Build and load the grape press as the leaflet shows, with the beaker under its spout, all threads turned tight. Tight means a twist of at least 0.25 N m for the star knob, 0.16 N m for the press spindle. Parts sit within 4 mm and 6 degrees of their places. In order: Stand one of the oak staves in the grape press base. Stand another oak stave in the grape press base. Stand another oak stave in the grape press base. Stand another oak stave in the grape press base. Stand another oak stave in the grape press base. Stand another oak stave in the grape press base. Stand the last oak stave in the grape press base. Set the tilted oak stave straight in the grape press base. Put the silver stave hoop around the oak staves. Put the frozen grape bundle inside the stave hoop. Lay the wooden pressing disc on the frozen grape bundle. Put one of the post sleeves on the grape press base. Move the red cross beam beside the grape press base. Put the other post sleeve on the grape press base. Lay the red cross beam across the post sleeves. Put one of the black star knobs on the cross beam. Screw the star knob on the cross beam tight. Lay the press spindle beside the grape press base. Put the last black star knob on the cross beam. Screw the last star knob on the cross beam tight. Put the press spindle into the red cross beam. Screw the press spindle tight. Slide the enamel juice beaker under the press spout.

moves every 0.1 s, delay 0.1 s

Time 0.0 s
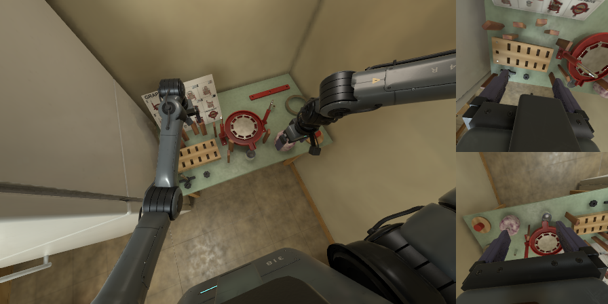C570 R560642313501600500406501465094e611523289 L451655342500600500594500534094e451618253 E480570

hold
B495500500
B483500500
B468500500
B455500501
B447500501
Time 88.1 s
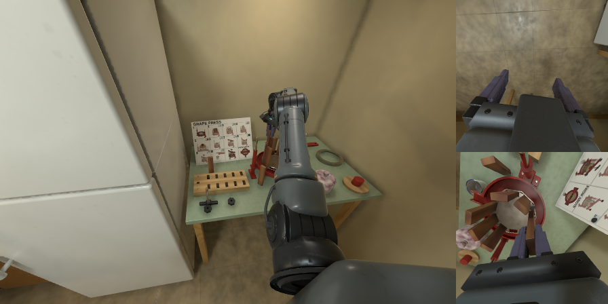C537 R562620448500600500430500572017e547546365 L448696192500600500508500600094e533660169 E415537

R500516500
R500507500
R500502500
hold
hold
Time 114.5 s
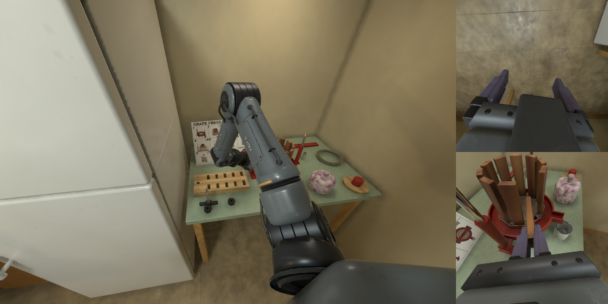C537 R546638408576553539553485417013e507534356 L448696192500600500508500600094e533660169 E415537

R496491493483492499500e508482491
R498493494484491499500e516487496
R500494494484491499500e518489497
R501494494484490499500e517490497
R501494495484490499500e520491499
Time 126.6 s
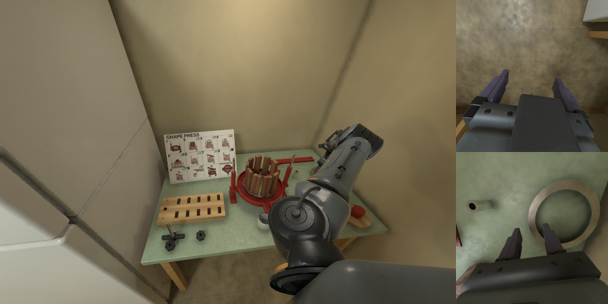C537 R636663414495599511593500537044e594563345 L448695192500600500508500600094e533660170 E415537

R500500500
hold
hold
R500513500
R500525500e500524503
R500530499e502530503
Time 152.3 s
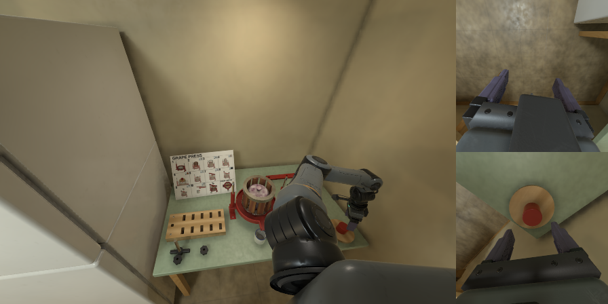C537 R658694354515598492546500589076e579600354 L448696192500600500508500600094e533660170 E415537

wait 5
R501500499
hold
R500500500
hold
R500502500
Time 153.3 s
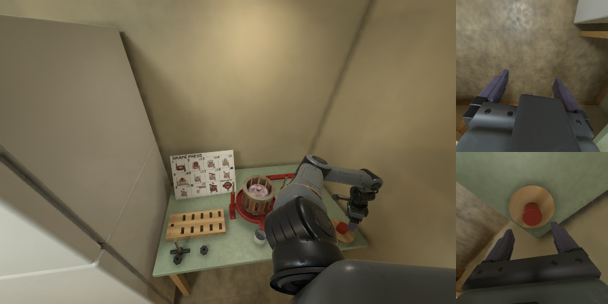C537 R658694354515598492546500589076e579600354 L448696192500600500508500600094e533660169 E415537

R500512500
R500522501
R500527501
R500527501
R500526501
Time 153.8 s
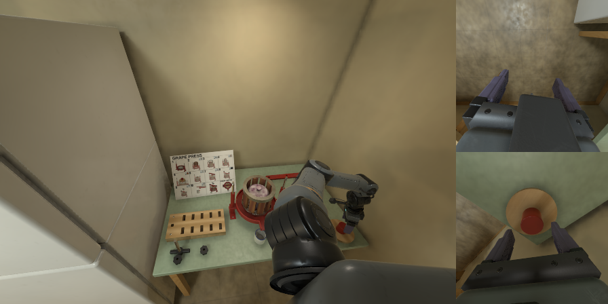C537 R658704354515598491546500589076e581603352 L448696192500600500508500600094e533660169 E415537

R500525501501499500500
R499520501
R500512500
R500505501
hold
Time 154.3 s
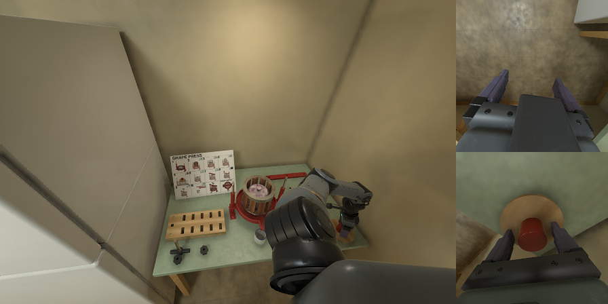C537 R658714355515599492546500589076e584609346 L448696192500600500508500600094e533660169 E415537

hold
R500500500500500500460
R500500500500500500460
R500500500500500500460
hold
R500500500500500500460
R500500500500500500460
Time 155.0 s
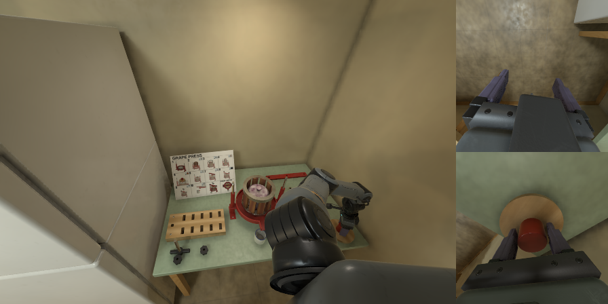C537 R658714355515599492546500589052e584609346 L448696192500600500508500600094e533660169 E415537

R500497500500500500490
R500481500500500500490
R499463500500501500490
R494452501500503500500
R485450500500505500500e475477527
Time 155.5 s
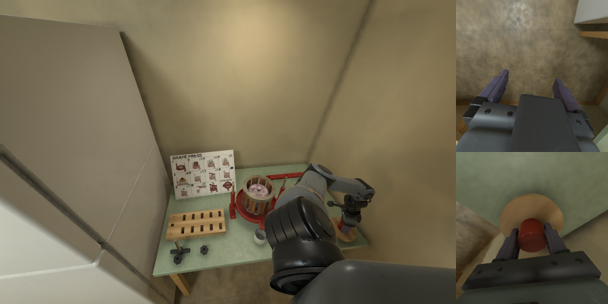C537 R658706355515599493546500589051e582605350 L448696191500600500508500600094e533660170 E415537

R474454497500508500500
R465460496501511501500
R458468495501514501500
R453475494500516501500
R450480494500517502500
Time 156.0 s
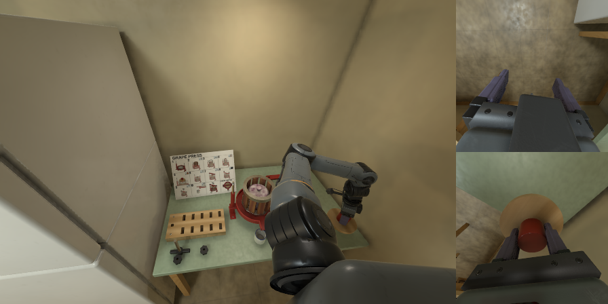C537 R643683353514599492561498580051e564591365 L448695192500600500508500600094e533660170 E415537

R450480495500517502500
R449480496500517501500
R449480498500517501500
R449480501500517501500
R450480503500517501500
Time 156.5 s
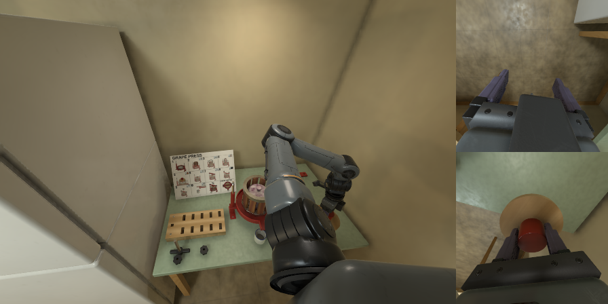C537 R615672351509599490582499557051e543574371 L448695192500600500508500600094e533660169 E415537

R451480507500518501500
R452479511500518501500
R452479515499518501500
R453479518499517501500
R455479521499517501500
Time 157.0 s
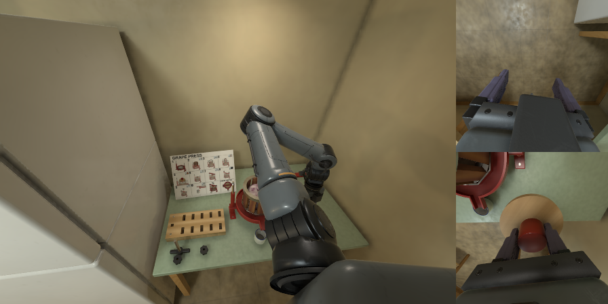C537 R586660356503599488597500523051e517553367 L448695192500600500508500600094e533660169 E415537

R457480524499517500500
R459480528499517500500
R460480530499517500500
R461480531499516500500
R461481531499516501500
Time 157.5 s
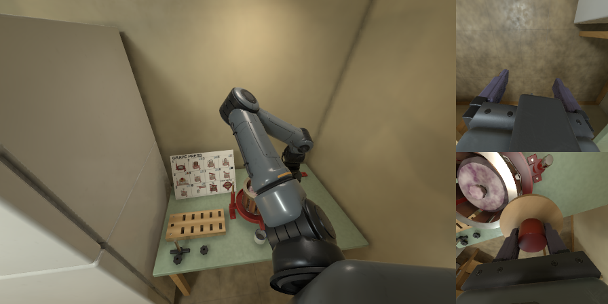C537 R565650369499599486600500494051e506541359 L448695192500600500508500600094e533660170 E415537

R460483531499517500500
R461488530498516500500e496487490
R468504526499513500500
R477521519499510500500
R488525510
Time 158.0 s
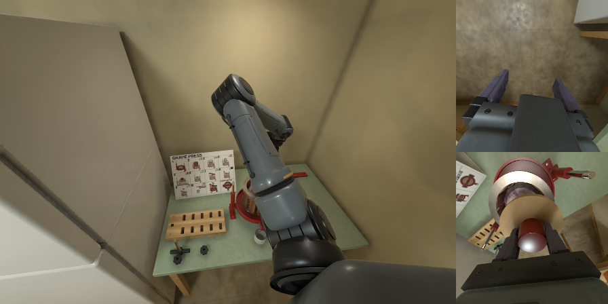C537 R544645385494599484594500466051e503533353 L448695192500600500508500600094e533660170 E415537

R496519503500502500500
R500510500
hold
R500499501
hold
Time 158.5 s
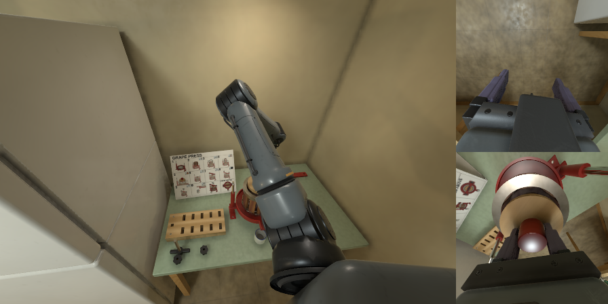C537 R541653387494598484592499461051e505536356 L448695192500600500508500600094e533660170 E415537

hold
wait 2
R500506501500500501500
R501512501500500502500
R501513501
R500512500
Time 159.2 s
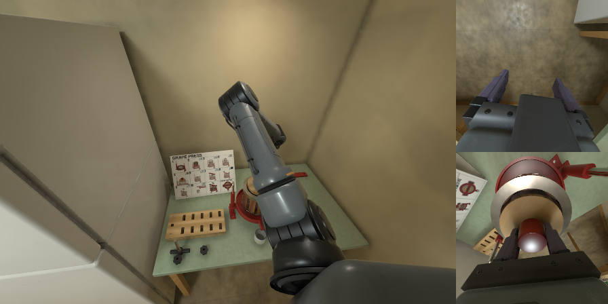C537 R541657388492598484592501461051e507538358 L448695192500600500508500600094e533660170 E415537

R500514500
R500516500e501511506
R500516500
R500514501
R500507501
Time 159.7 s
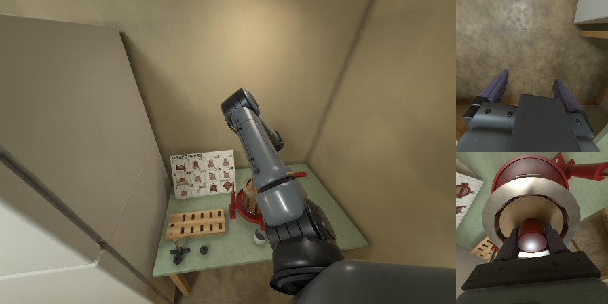C537 R541666388492598484592501461051e508543361 L448695192500600500508500600094e533660170 E415537

R501501501501500500500
R500501500
hold
R500502500500500500521
hold
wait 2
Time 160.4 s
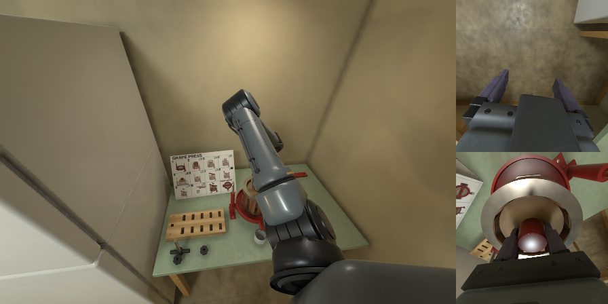C537 R541666388492598484592501461051e509544361 L448696192500600500508500600094e533660169 E415537

hold
hold
R500496499
R501480500
R503465503501499500473
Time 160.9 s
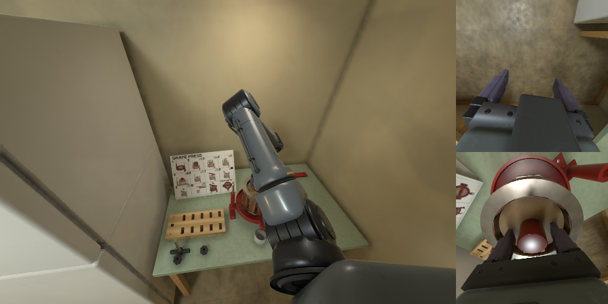C537 R541666388492598484592501461072e509544361 L448695192500600500508500600094e533660170 E415537

R512466514503497501500
R524478524505494501500e509500503
R533498532506491500500
R537514536507490500500
R538521535508490500500
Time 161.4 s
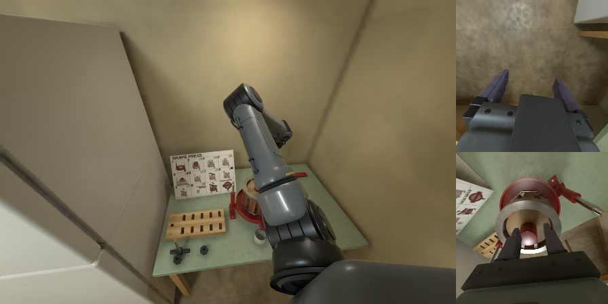C537 R550654397493599490595504469045e511541361 L448695192500600500508500600094e533660170 E415537

R540523532509490499500
R543523528509490499500
R546523524509489499500
R548523519509489498500
R549524514509490498500
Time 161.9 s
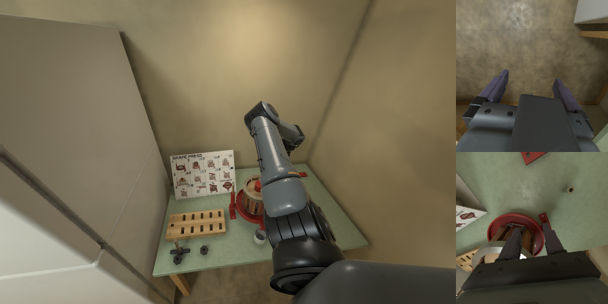C537 R576667415495600505599506491045e532560370 L448695192500600500508500600094e533660170 E415537

R548525510508490498500
R547528507508491498500
R542535506507492498500
R535542504506493498500
R524546503504496499500
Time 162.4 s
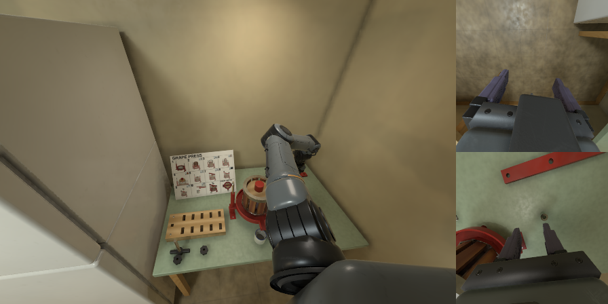C537 R598680420496599517600502508045e547579371 L448695192500600500508500600094e533660170 E415537

R514545502503498499500
R506536502
R502525501
R500512501
R500503500
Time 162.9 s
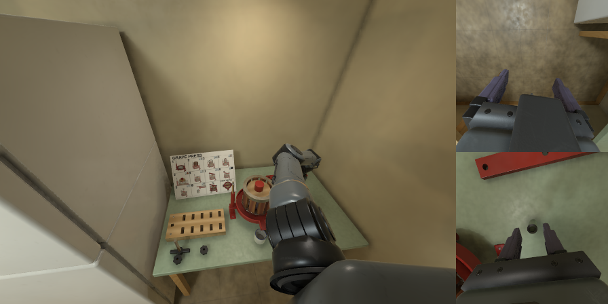C537 R605701420497598520599501512045e558596366 L448695192500600500508500600094e533660170 E415537

hold
hold
hold
R500510501
R500519501
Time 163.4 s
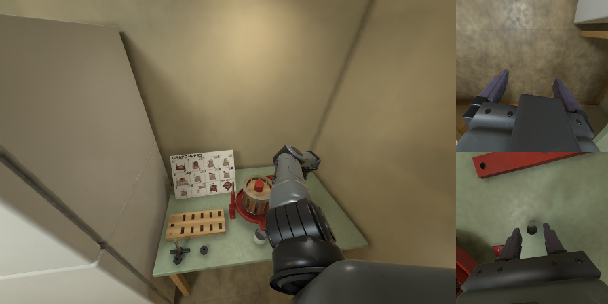C537 R605702421497598521599500512045e558596365 L448695192500600500508500600094e533660170 E415537

R500523499
R499520500500499499500
R499515501
R499510501
R501505500
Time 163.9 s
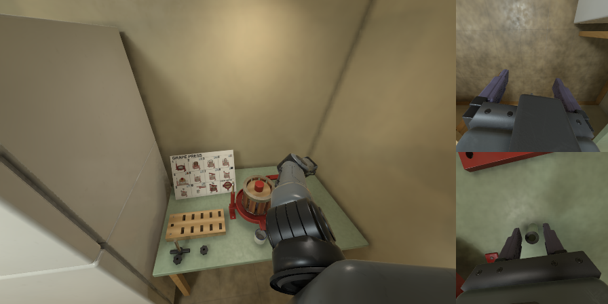C537 R605712421498598520599500513045e563604361 L448695192500600500508500600094e533660170 E415537

hold
hold
R499500500500500500460
R500500500500500500460
R500500500500500500460
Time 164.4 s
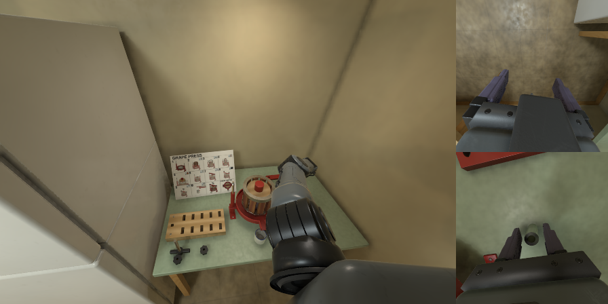C537 R605713421498598521599500513045e564605360 L448695192500600500508500600094e533660170 E415537

hold
hold
R500500500500500500466
hold
hold
R500497500
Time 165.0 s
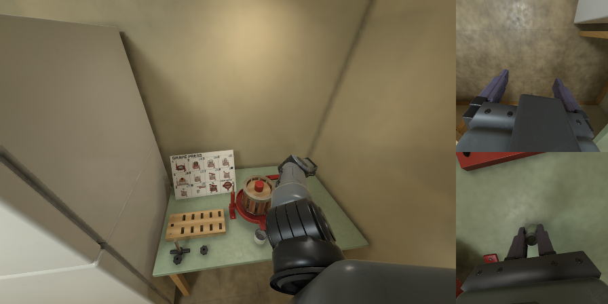C537 R605713421498598521599500513023e564605360 L448695192500600500508500600094e533660170 E415537

R500482500
R500465501
R499453502
R498449499500498500500
R495449495499496500500
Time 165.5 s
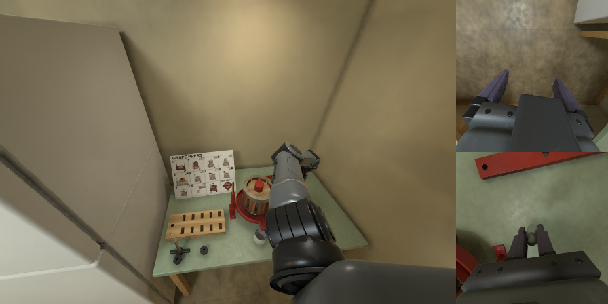C537 R605695420498598521599499514023e554590368 L448695192500600500508500600094e533660170 E415537

R493449493499495501500
R491450491499493501500
R489451489499491500500
R485453486499488500500
R482455483499485500500
